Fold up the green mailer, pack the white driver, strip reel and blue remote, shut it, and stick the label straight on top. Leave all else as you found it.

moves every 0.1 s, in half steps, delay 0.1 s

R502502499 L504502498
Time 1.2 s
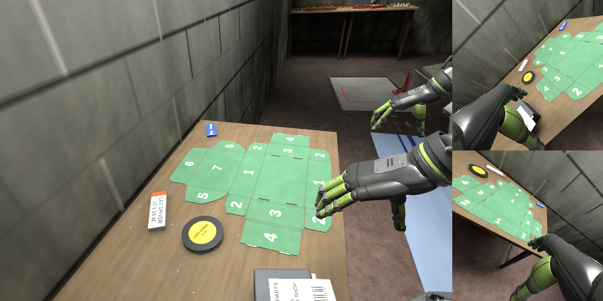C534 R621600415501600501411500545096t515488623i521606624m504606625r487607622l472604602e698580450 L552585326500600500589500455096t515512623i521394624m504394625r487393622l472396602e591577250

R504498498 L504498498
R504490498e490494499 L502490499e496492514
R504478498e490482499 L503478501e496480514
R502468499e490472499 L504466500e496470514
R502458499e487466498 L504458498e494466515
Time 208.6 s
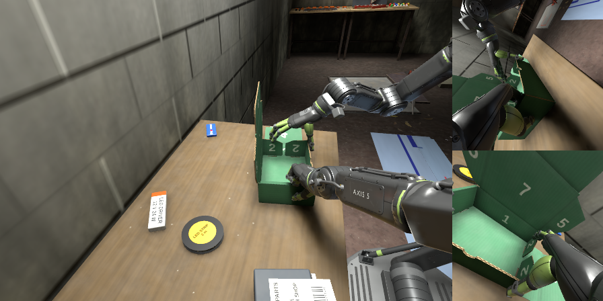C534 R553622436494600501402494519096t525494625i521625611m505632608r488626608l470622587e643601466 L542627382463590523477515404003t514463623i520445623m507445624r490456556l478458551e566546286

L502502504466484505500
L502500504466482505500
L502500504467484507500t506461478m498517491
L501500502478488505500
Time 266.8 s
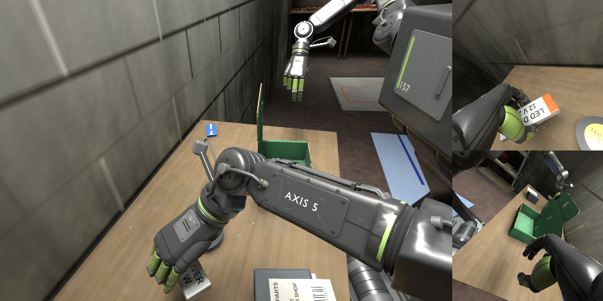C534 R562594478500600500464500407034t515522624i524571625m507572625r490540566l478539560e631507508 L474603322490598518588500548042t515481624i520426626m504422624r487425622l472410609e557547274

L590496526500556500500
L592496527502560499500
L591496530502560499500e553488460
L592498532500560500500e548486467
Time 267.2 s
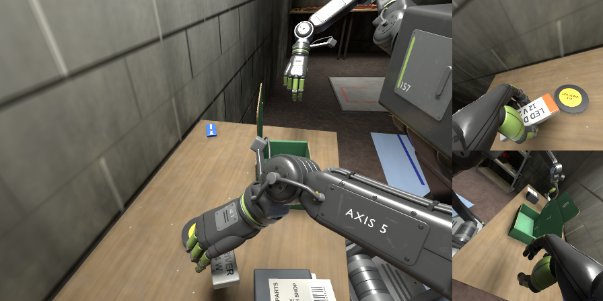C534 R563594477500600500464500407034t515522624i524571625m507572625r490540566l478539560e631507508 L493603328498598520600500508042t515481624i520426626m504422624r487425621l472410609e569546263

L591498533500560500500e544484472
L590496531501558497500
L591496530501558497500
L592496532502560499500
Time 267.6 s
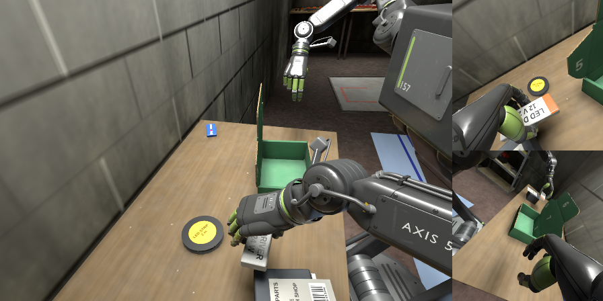C534 R562594477500600500464500407034t515522624i524571625m507572625r490540566l478539560e631507508 L514603334507598519593500464042t515481624i520426626m504422624r487425621l472410609e578543257

L589496533502558499500
L583496539500552500500
L570498553500540500500
L554500571501524497500
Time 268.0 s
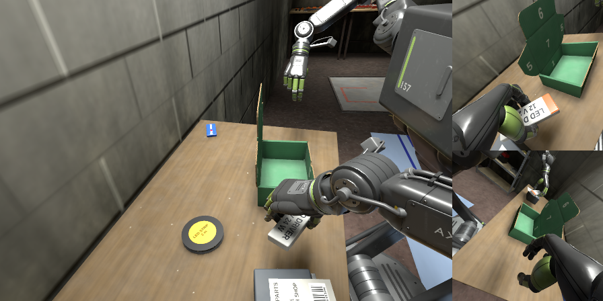C534 R563594477500600500464500407034t515522624i524571625m507572625r490540566l478539560e631507508 L533602342513598515572501431042t515481624i520426626m504422624r487425621l472410609e583542254

L536502587501504497500
L520502599500490500500e419518551
L515500606500484500500
L514500609500482500500t500481496i500516496
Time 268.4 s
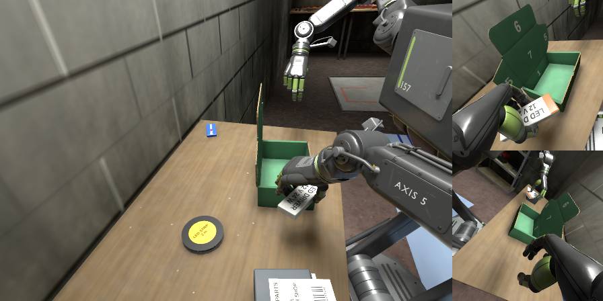C534 R563594477500600500464500407034t515522624i524571625m507572625r490540566l478539560e631507508 L540603362515598514571500429042t515481624i520426626m504422624r487425621l472410609e571545262

L509500609500478500500
L507498608501474502500
L504496607501468502500e427536624
L501498606503466501500e439530638
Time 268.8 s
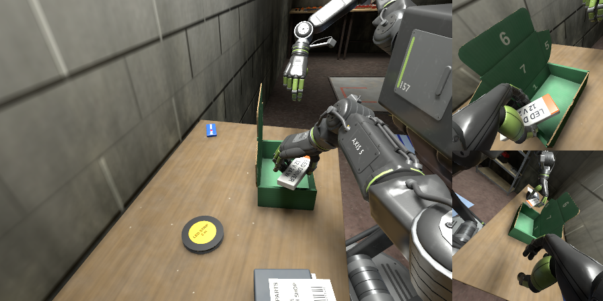C534 R562594478500600500464500407034t515522624i524571625m507572625r490540566l478539560e631507508 L542603386512598516582500443042t514481624i521426625m504422624r487425621l472410609e552554283

L499498598503466501500
L501496586500470500500
L501496556500480500500
L502498529501488502500
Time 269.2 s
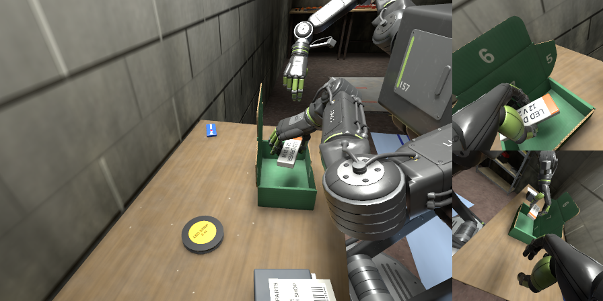C534 R562594478500600500464500407034t515522624i524571625m507572625r490540566l478539560e631506508 L541603407508598519593500464042t514481624i521426625m504422624r487425621l472410609e542560311

L502498508
L503496501
hold
hold
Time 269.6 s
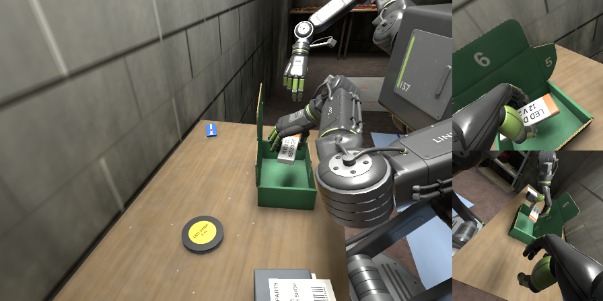C534 R562594477500600500464500407034t515522624i524571625m507572625r490540566l478539560e631506508 L541603409506598520594500467042t514481624i521426625m504422624r487425621l472410609e541562317

L491542496e506516494
L481588494e515536490
L483600493
L491586496500502500500
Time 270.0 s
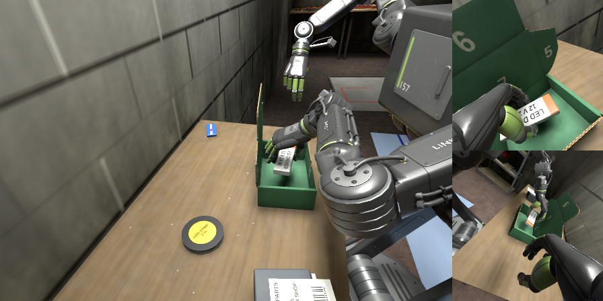C534 R563594478500600500464500407034t515522624i524571625m507572625r490540566l478539560e631507508 L538616409507598520594500467042t514481624i521426625m504422624r487425621l472410609e543566315

L496568497
L499552498
L501534497e506514503
L501524497e505508504
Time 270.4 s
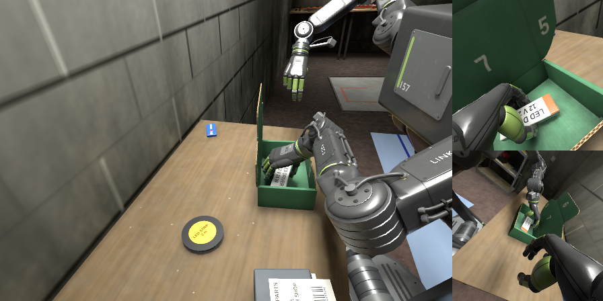C534 R562594478500600500464500407034t515522624i524571625m507572625r490540566l478539560e631506508 L537630409507598519594500466042t514481624i521426625m504422624r487425621l472410609e547574315

L501512497e502504504
L504506498
L504506498
Lt502480496m500499500
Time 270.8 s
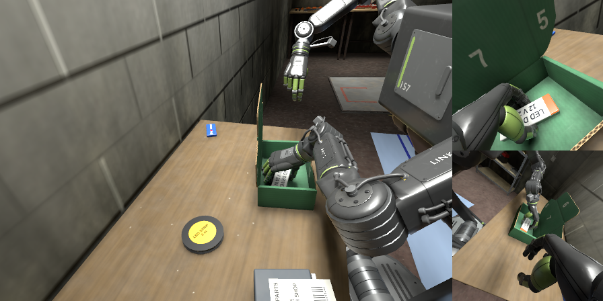C534 R563594477500600500464500407034t515522624i524571625m507572625r490540566l478539560e631507508 L537632409506598520594501466042t514482624i521427625m504423624r487425621l472410609e547575315

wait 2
Lt501490499i500507499r500502500
Lt499500500i500501500m500501500r500501500
L504504498t500502500i500498500m500498500r500498500l500498499
L504502498t500504500i500496500m500495500r500495500l500496498
L504500498t500509500i500488500m500489501r500490501l500492497
L503494496t501510500i500489500m500487501r500487501l500494498
L501468497t501506500i500493500m500488501r500487501l500498499
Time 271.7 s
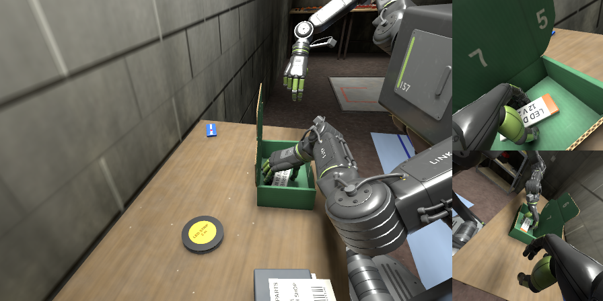C534 R563594478500600500464500407034t515522624i524571625m507572625r490540566l478539560e631507508 L537632409506598520594501466056t514489624i521418626m504417624r487420621l473407608e547575315

L501438497m500495501r500493500l500504501
L504416495m500503501r501500500l500506502e479456500
L511408492t500499500m500506500r500503500l500505502e478452498
L521410484l500503501e483456493
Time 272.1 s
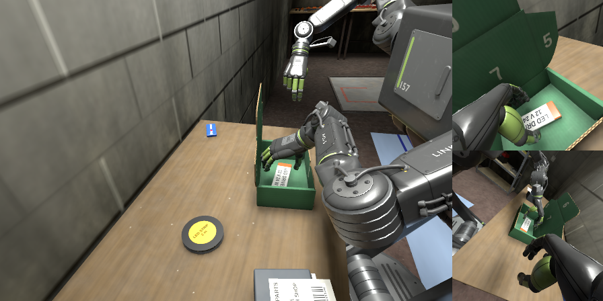C534 R562594478500600500464500407034t515522624i524571625m507572625r490540566l478539560e631507508 L538618409507598520594500466065t515493624i521414625m504411626r488411622l473410608e544569314

L526420477e488462491
L520446482
L513472491
L504488495
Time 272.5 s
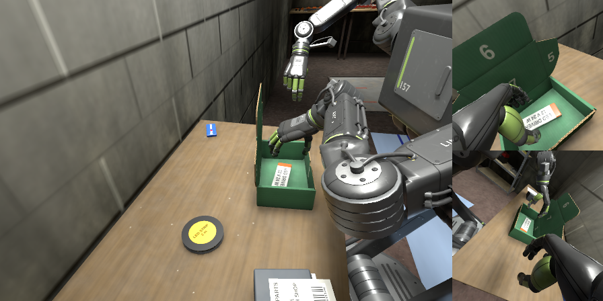C534 R563594477500600500464500407034t515522624i524571625m507572625r490540566l478539560e631507508 L542605405507598520594500466063t515492624i521414625m504414625r487413622l473412609e542561312

hold
hold
hold
L506498465494522506500t500506500i500494500m500494500r500494500l500494498
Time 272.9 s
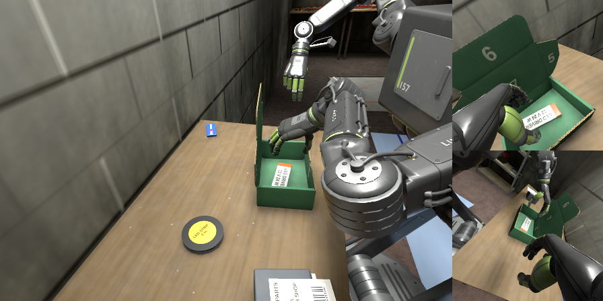C534 R562594478500600500464500407034t515522624i524571625m507572625r490540566l478539560e631507508 L542603405507598519594500466063t515492624i521414625m504414625r487413622l473412609e542561312

L508496432487544509500t500518499i500483499m500482500r500484500l499485494
L509494420485552510500t500527495i500472493m500473496r500474495l500478489e519452405
L509494420485552510500t501526492i500472489m500475493r500474492l500478486e525448409
L506496419487548509500t502520491m500483493
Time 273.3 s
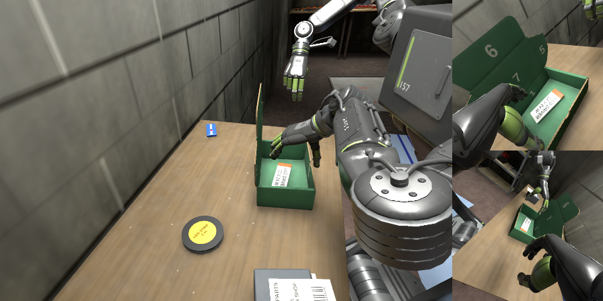C534 R562594477500600500464500407034t515522624i524571625m507572625r490540566l478539560e631506508 L543603393505599510582502443094t515508624i521398624m504398625r487398621l472398604e544554298

L504496416488542507500t500511494m500489494r500489494
L496496409491530505500l499496496
L489498401496522502500t499501498m500497498
L487498398498514501500e582464412
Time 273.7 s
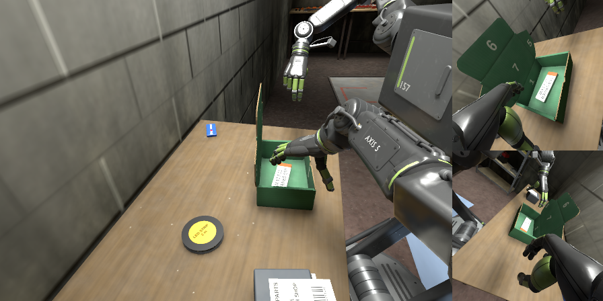C534 R562594478500600500464500407034t515522624i524571625m507572625r490540566l478539560e631507508 L542602371500600500559500419096t515527615i521380615m504379616r487379612l472384594e554546277

L483498398498510501500
L475498404500508500500
L464500413500506500500
L445504432
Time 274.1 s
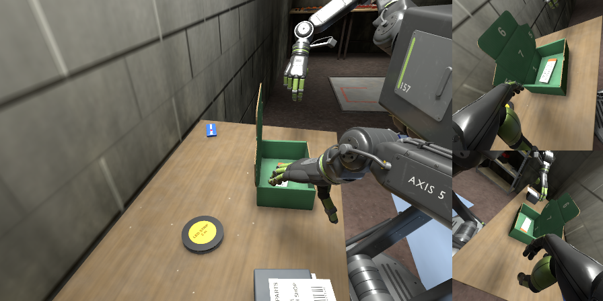C534 R563594477500600500464500407034t515522624i524571625m507572625r490540566l478539560e631507508 L537602350500600501553501415096t514526614i521380615m504379616r487378612l472385594e573539260

L424504453
L408504468
L401506481499498498500e455496527
L401508495500496500500e445496537
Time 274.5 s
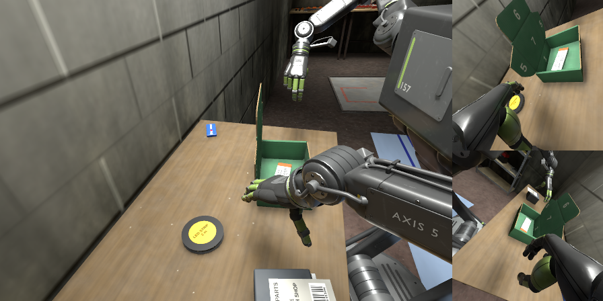C534 R563594477500600500464500407034t515522624i524571625m507572625r490540566l478539560e631507508 L519603341500600500552500415096t514526614i521380615m504379616r487378612l472385594e575538259

L404508507498496501500e442502543
L409510525498496501500
L411512542501496502500
L414512551501496502500
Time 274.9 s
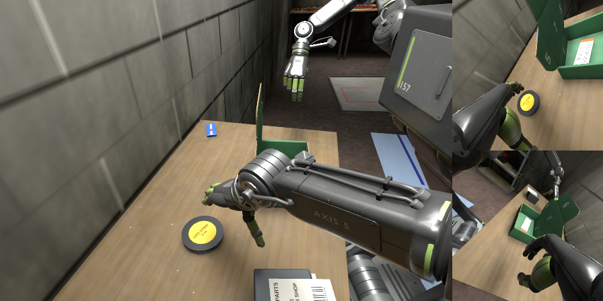C534 R562594477500600500464500407034t515522624i524571625m507572625r490540566l478539560e631507508 L498606344501600500555500416096t514526614i521380615m504379616r487378612l472385594e562539268

L418512554
L423512551499496503500
L433510544499496503500e457512571
L456506528
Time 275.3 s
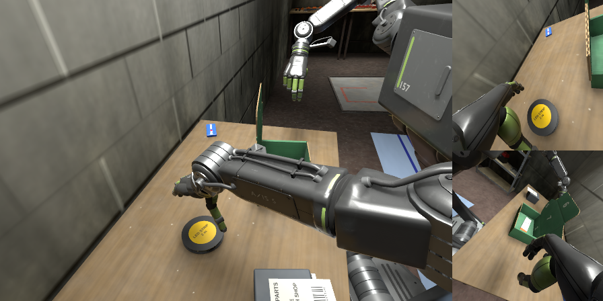C534 R562594478500600500464500407034t515522624i524571625m507572625r490540566l478539560e631506508 L480609356501600500557500418096t514526614i521380615m504379616r487378612l472385594e549544285

L478502514
L493500504501498502500
hold
hold
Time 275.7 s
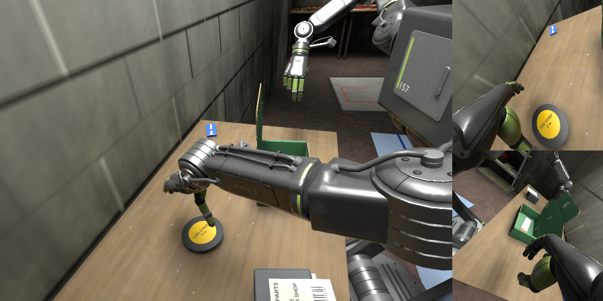C534 R562594477500600500464500407034t515522624i524571625m507572625r490540566l478539560e631507507 L475610360500600500558500418096t514526614i521380615m504379616r487378612l472385594e545545293

hold
L507538496
L511576496
L511580496
L510564497
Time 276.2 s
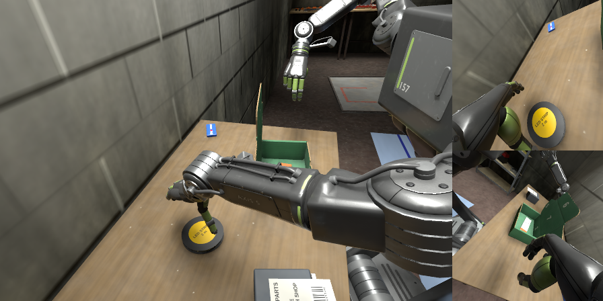C534 R562594478500600500464500407034t515522624i524571625m507572625r490540566l478539560e631507507 L476618359500600500558500418096t514526614i521380615m504379616r487378612l472385594e545550293

L506546499e501520511
L504532498
L502524499
L504520498
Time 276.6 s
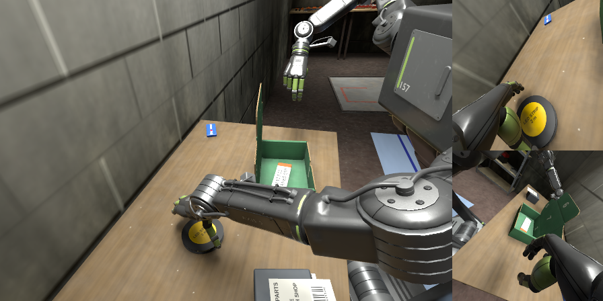C534 R562594477500600500464500407034t515522624i524571625m507572625r490540566l478539560e631506508 L477630359500600500558500418096t514526614i521380615m504379616r487378612l472385594e545556295

L502510499
L501504497
hold
hold
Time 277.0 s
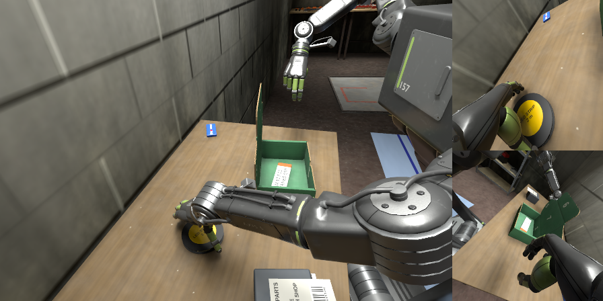C534 R562594477500600500464500407034t515522624i524571625m507572625r490540566l478539560e631507508 L477633359500600500558500419096t514526614i521380615m504379616r487378612l472385594e546558296

hold
Lt501496503i500504503m500505503r500505504l500505504
L502498499
Lt501496503i500504503m500505503r500505504l500506504
Lt500497501i500505503m500504503r500506504l499509506
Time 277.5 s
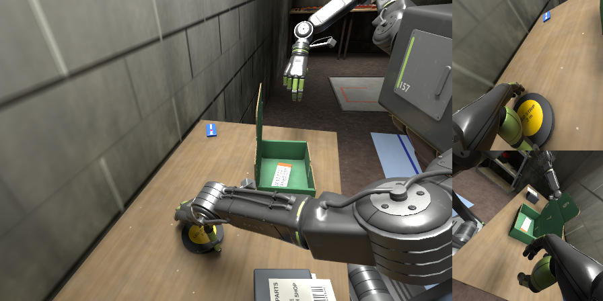C534 R562594478500600500464500407034t515522624i524571625m507572625r490540566l478539560e631507508 L477633359500600500558500419096t515523617i521383617m504383619r487382615l473391599e546558296

Lt500498501i500505503m500504503r500506503
Lt500498501i500505503m500504503r500506503
Lt500497502i500504503m500505503r500506503l500504502
Li500504503m500505503
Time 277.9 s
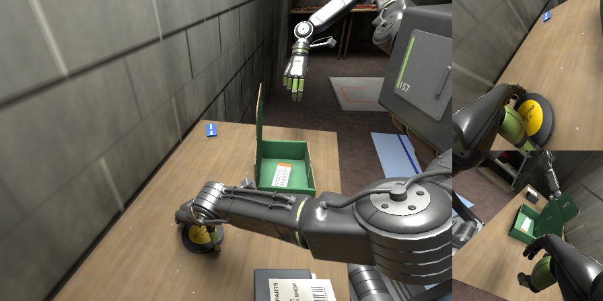C534 R562594478500600500464500407034t515522624i524571625m507572625r490540566l478539560e631507508 L477633359500600500558500419096t515520618i521388621m504388622r487389619l472399604e546558296

Lt500496503i500505503m500505503r500504502l500503502
Lt500495503i500507503m500505502r500505501
Lt500495503i500507503m500506501l500502501
Li500503501m500505500r500505500l501505502
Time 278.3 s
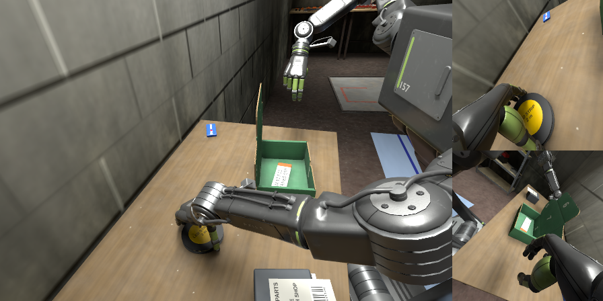C534 R562594478500600500464500407034t515522624i524571625m507572625r490540566l478539560e631507508 L477633359500600500558500419096t515517621i521394624m504394625r487395622l472404606e546558296

Lt500498501i501500500m500505500r500505500l500505502
Lt500490503i500502501m499500500r500503500l500496498
Lt501482505i500506502m500502501
Lt501474506i499511503m500504501
Lt501474505i499513503m500507501r500504501
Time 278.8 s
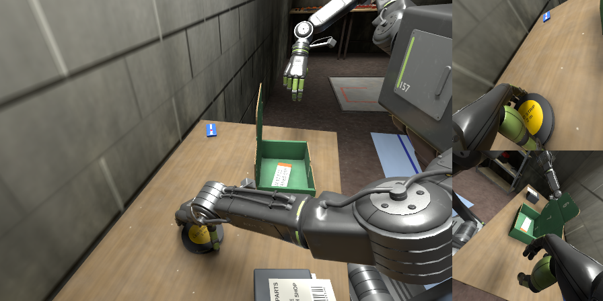C534 R562594478500600500464500407034t515522624i524571625m507572625r490540566l478539560e631507508 L477633359500600500558500419096t515516622i521394624m504395625r487400622l472403606e546558296

hold
Lt500476505m500508501
hold
Lt499476505
Rt500498500i500503500
